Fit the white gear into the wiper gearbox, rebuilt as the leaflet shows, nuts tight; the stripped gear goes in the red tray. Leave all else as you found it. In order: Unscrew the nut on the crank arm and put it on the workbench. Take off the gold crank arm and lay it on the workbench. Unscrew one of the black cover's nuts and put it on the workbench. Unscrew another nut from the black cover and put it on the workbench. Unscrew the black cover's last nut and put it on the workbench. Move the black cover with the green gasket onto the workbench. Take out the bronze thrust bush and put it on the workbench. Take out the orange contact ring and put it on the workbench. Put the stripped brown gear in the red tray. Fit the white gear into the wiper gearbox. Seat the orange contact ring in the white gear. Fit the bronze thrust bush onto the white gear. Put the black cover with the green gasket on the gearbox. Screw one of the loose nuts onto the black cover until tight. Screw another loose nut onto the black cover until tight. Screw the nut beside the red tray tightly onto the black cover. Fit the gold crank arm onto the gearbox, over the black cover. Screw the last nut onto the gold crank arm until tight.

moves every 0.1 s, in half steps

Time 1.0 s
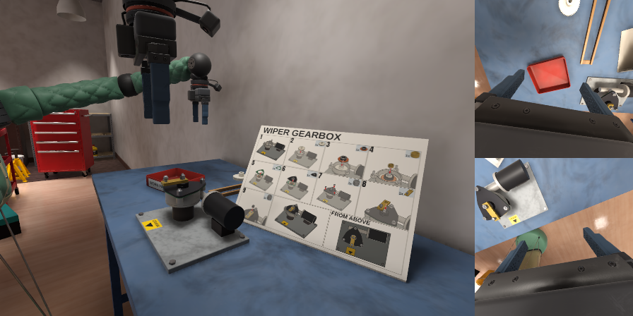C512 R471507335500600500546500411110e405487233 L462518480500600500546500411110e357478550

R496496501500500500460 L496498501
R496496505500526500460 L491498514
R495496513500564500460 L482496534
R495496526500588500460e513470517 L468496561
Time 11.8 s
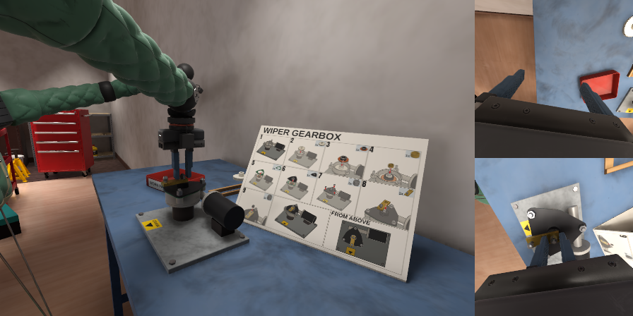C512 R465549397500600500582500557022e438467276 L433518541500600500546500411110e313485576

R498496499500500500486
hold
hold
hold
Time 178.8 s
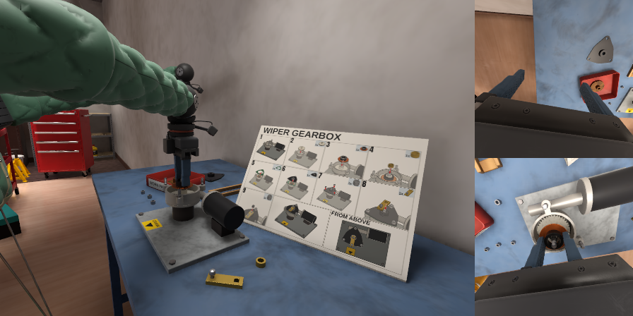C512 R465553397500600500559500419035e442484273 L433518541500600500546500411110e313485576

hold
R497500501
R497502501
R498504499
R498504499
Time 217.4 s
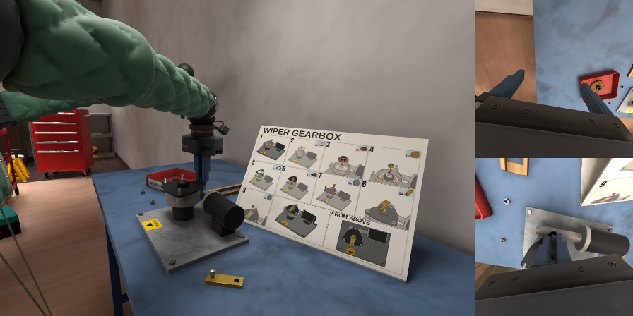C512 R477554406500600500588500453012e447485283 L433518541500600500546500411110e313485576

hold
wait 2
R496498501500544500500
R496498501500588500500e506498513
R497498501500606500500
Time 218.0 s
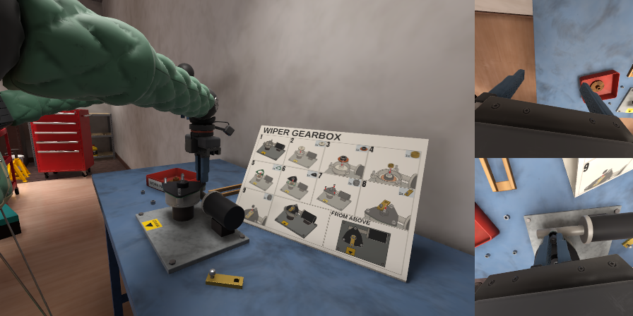C512 R477554406500600500561500421012e447485283 L433518541500600500546500411110e313485576

R497498501500606500500e505492515
R498498499500604500500
R498498499500602500500e504492512
R498498499501606498500
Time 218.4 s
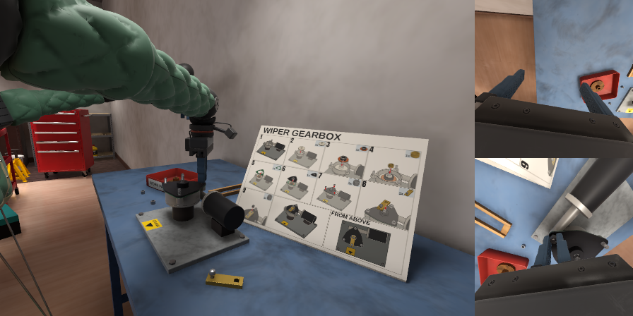C512 R477554406500600500487500401012e447483284 L433518541500600500546500411110e313485576

R498498499501604498500e504490514
R498498499500606500500
R498498499500604500500e505488517
R498498499501604498500
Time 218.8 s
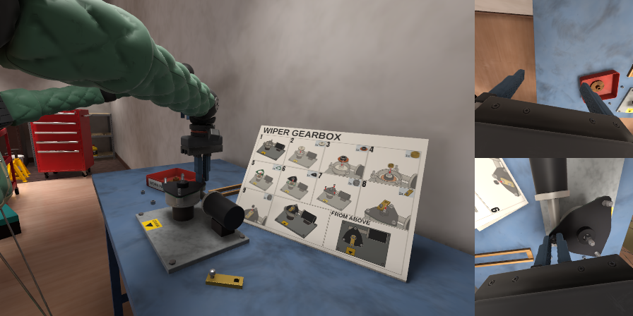C512 R477554406500600500421500439012e447480284 L433518541500600500546500411110e313485576

R498498499500604500500
R498498499500606500500e505490517
R498498499501606498500
R498498499501604498500e504490514
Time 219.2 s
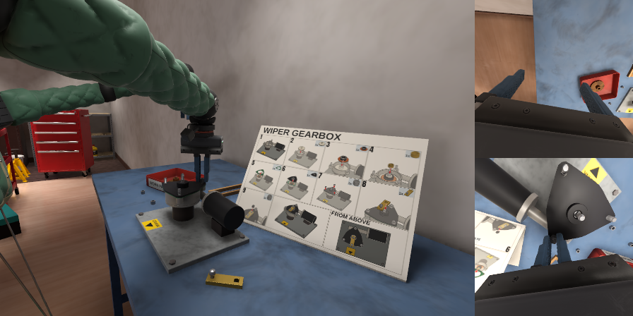C512 R477554406500600500401500514012e446477284 L433518541500600500546500411110e313485576

R498498499500606500500
R496498499500606500500e504488518
R496498499500608500500
R496498499500606500500e504486518
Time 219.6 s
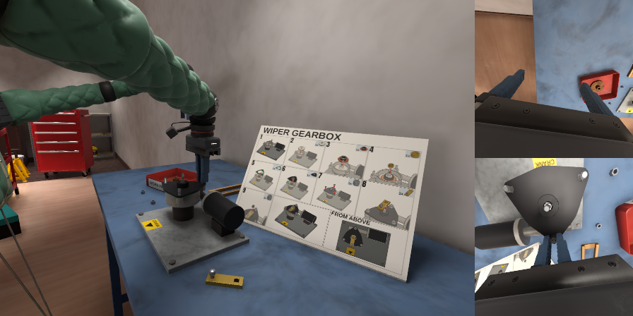C512 R477554406500600500442500581012e445474285 L433518541500600500546500411110e313485576

R496498499500602500500
R496498499500602500500e504486518
R496498499500606500500
R496498499500606500500e504486518
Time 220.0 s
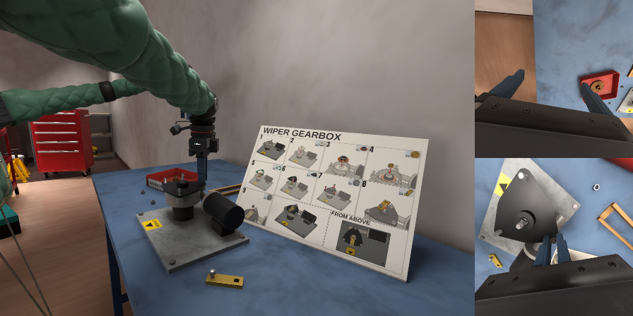C512 R477554406500600500516500599012e445471286 L433518541500600500546500411110e313485576

R496498499500606500500
R496498499500606500500e503484520
R496498499500604500500
R496498499500604500500e503484522
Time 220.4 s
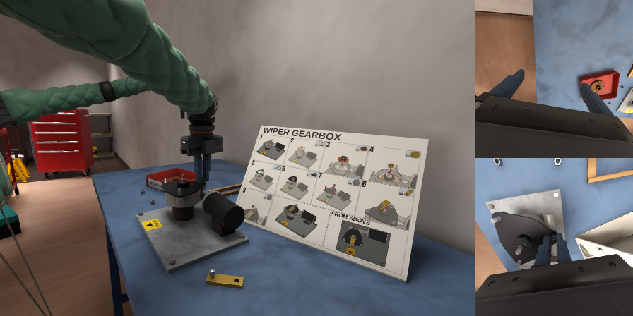C512 R477554406501600500576500565012e444467287 L433518541500600500546500411110e313485576

R496498501500598500510
R496498501500560500500
hold
R498496499
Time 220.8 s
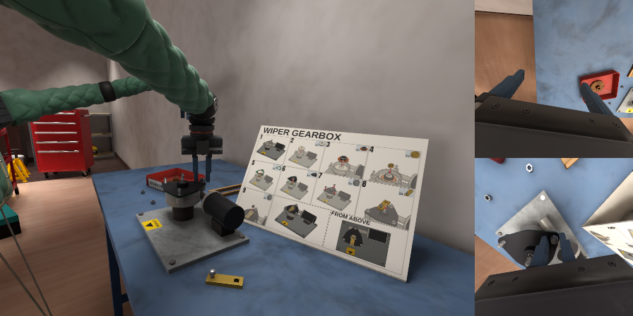C512 R477554406500600500597500524022e443464288 L433518541500600500546500411110e313485576

R498496499500492500500
R498496499500456500500e509510510
R498496499500416500500
R499496497500396500500e512522508
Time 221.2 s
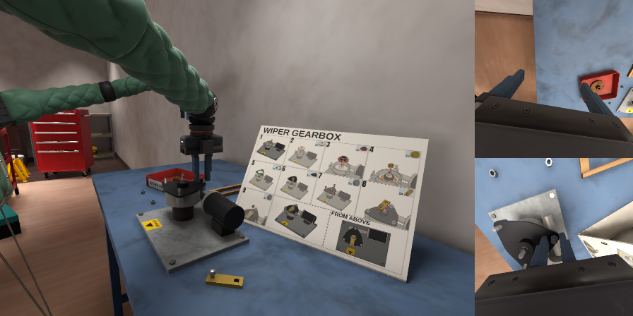C512 R477554406500600500584500554022e444466287 L433518541500600500546500411110e313485576

R499498497500392500500
R498498499500392500500e512522508
R498498499500394500500
R498498499500392500500e512520508
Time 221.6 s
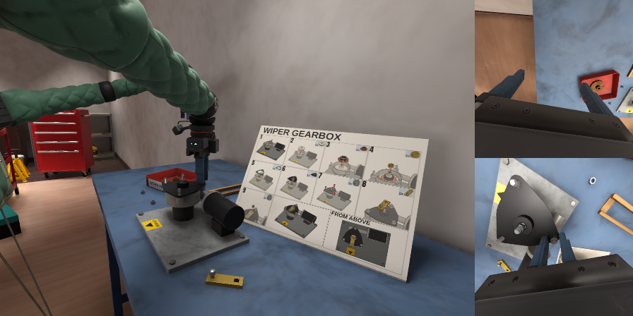C512 R477554406500600500509500600022e444470286 L433518541500600500546500411110e313485576

R498496499500392500500
R498496499500396500500
R496498499500392500500e511520510
R498498499500394500500
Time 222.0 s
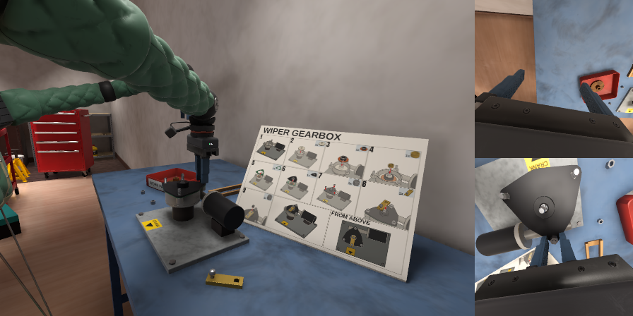C512 R477554406500600500435500576022e445474285 L433518541500600500546500411110e313485576

R497496501500394500500e511516512
R498498499500394500500
R498496499500394500500e509516510
R498498499500394500500
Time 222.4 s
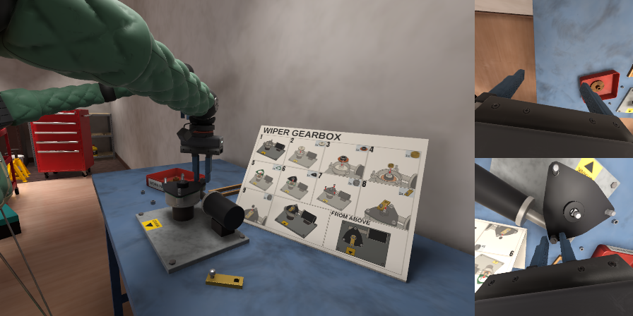C512 R477554406500600500400500506022e446477284 L433518541500600500546500411110e313485576

R498498499500394500500e509512512
R498498499500394500500
R497496501500392500500
R496498499500392500500e509518510
